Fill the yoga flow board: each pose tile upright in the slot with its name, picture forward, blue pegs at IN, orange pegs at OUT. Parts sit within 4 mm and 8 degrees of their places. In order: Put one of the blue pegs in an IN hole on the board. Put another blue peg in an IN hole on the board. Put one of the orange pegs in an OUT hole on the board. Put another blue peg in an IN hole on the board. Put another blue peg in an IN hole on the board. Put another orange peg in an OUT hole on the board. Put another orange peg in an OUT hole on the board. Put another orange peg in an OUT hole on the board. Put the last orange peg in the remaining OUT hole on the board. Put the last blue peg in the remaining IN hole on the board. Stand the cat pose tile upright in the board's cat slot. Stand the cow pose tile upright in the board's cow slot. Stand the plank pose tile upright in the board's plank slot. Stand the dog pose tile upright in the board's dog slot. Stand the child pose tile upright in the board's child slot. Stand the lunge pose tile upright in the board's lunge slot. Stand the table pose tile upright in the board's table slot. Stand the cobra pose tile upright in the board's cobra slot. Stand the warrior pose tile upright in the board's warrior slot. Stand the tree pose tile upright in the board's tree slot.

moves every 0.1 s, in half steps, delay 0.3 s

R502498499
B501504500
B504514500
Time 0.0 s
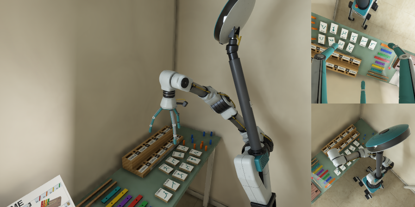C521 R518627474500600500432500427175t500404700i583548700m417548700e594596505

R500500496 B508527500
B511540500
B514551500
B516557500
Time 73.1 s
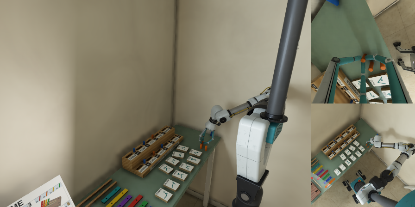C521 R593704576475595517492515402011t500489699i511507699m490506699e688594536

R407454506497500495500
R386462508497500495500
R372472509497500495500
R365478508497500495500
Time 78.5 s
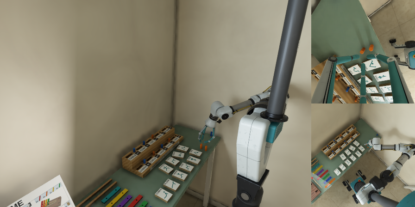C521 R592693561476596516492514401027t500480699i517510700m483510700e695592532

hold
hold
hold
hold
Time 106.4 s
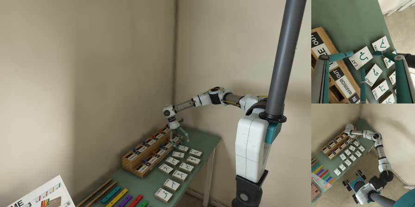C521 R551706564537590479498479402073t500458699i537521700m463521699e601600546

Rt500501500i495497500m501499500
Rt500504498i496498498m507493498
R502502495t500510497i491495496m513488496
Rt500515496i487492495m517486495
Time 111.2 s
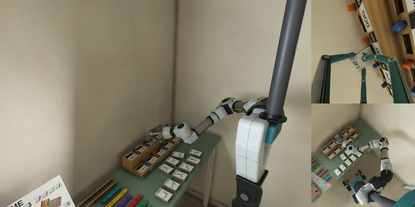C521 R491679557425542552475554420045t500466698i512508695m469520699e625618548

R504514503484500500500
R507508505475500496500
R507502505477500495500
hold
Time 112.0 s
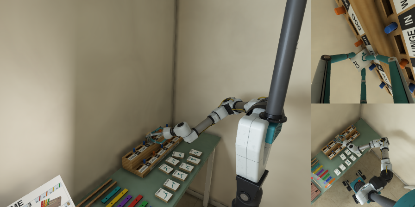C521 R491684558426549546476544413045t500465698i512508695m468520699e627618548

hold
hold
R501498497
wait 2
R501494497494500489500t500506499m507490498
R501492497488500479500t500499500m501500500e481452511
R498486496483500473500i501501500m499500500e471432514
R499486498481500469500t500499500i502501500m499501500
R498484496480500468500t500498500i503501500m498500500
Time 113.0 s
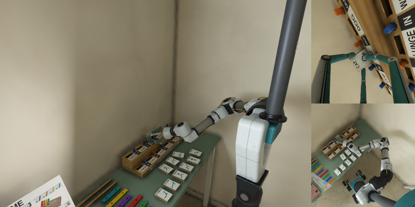C521 R492684558427552545477543413046t500465698i512508695m468520699e625615549

R500484496482500467500t500497500i503502500m498501500
R509478491485500472500t500492501i513508503m493503500
R522474481487502477500i519511504m494502500
R541474466485502476500t500497500i517510503m497500500
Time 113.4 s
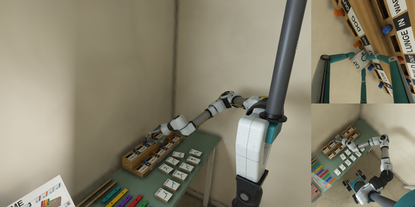C521 R492683557437568538484537408051t500462698i515509695m466521699e620603550

R556480453481502469500t500501500i510506501m502498500
R568492442477500462500i505502501
R576506435475500459500
R579518431474500457500e485454497
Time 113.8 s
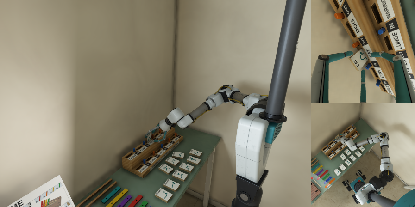C521 R497681554448579532488531406074t500456699i534520699m460523699e619593551

R577526432474500457500e479464495
R575530433474500457500e477474495
R575532433474500457500e477486495
R573532434475500459500e477492495
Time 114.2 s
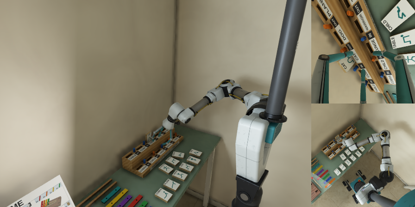C521 R510683543467592521494520402074t500457699i537521700m462522699e617585551

R572534433475500459500e474498494
R572534435475502459500e471502493
R572534435474502457500
R572536435474500457500
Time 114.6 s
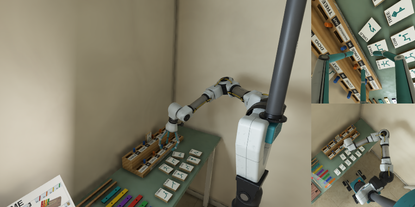C521 R524689532489599507497506400074t500457699i537521700m463522699e613583550

R570536436475500459500
R562534443475500459500
R553530450476500461500
R539522463481500469500
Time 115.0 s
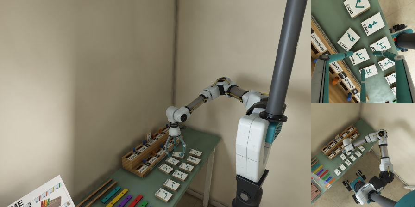C521 R538696521513599492496493400074t500457699i537521700m463522699e608586549

R527514474486500478500
hold
hold
R503498496
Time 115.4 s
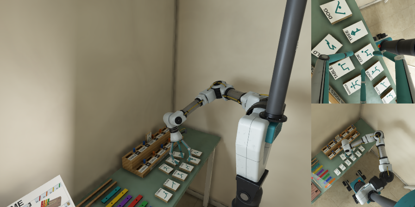C521 R547700512532592480493481402074t500457699i537521700m463522699e602591547

hold
hold
R501512497e495502498
R501524497
R501534497
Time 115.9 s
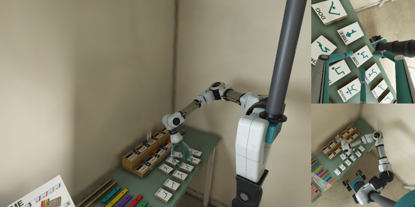C521 R549701511536591478493479403074t500457699i537521700m462522699e602591547

R499534498t500503500i497499500m502499500
R499528498502500499500t500508500i493496500m507496500
R499520498t500512500i489494500m510494500
R501512497t500512500i490494500m510494500
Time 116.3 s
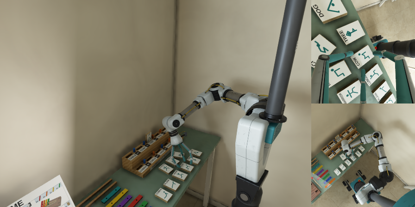C521 R549705511536591478493479403073t500457699i537521700m463522699e600593546

Rt500501500i499500500m501498500
Rt500504498i496498498m506492498
Rt500510497i490494496m513488496
Rt500515497i485491496m517486495
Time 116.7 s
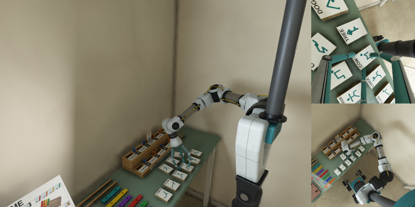C521 R549708511536591478493480402056t500465700i526515700m469521700e599595546

hold
Rt500515498i494497499m516483496
R501494497m515481496
R499482498502500504500m514480496
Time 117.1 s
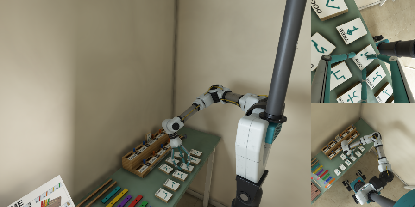C521 R549709511536591478493480402045t500466699i513508696m471523699e599595546

R496466497506500511500
R487444501514500522500
R476428502522498531500t500514497m513479495e543442515
R459420504527498537500
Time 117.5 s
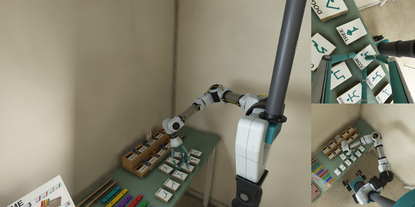C521 R549707511534592479493480402043t500466699i511507695m472522699e601594546

R443422509528498542500
R428430515528498542500
R419438519529498544500
R415444520530498543500
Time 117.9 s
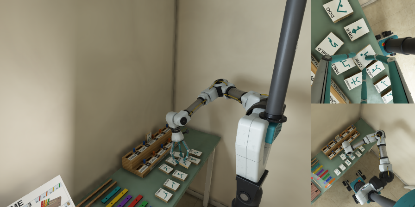C521 R542695513516598493497493400043t500466699i511507695m471521699e607584549

R413446521530498543500
R412450519530498543500e497492499
R411450521529498544500m513479495
R410452522529498544500
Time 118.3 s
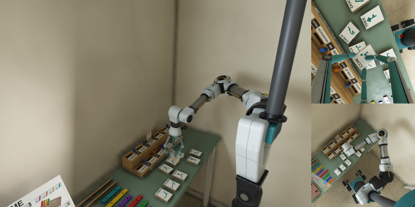C521 R526686518492599509497509400043t500466699i511507695m471521699e609581549

R408450523529498544500
R409454525530498543500
R409454525530498543500
R408456523530498543500m512479495
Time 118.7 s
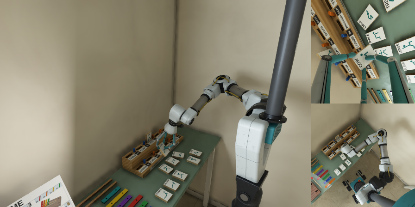C521 R510678523468591525494524403044t500465699i511507695m470521699e607581548

R404460525530498545500
R401474527530498545500e472552490
R402494529531496544500
R419526522531496544500
